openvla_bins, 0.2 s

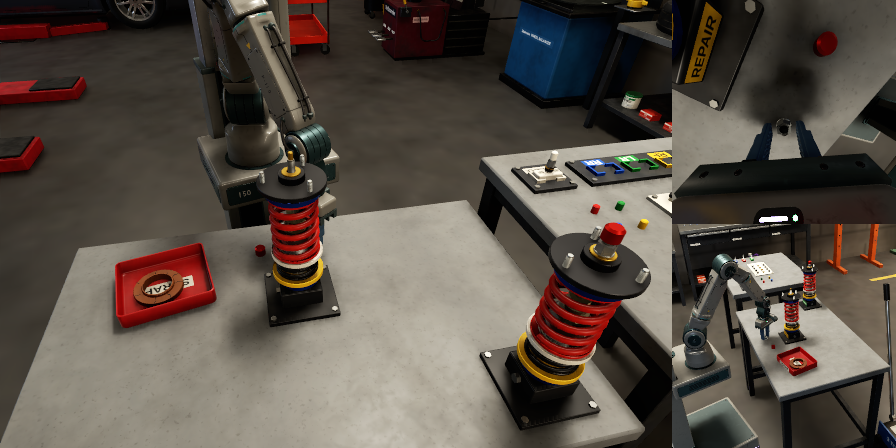R -55 28 938, -1 78 62, -73 -43 53, 34. Base. Camera 618, 0 -79 -62

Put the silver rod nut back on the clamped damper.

128 128 128 128 128 128 0 128 128 128
